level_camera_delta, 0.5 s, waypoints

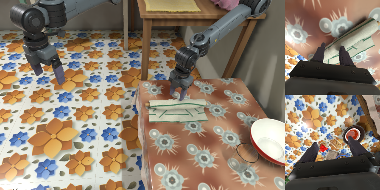R -315 455 544, 0 100 0, 91 0 -42, 94. L 191 636 651, 0 100 0, 75 0 -67, 45. Base. Camera 698, 3 70 71, 100 -4 0

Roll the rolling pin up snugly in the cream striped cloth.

R500500500 L500515485500501500500 B500500500
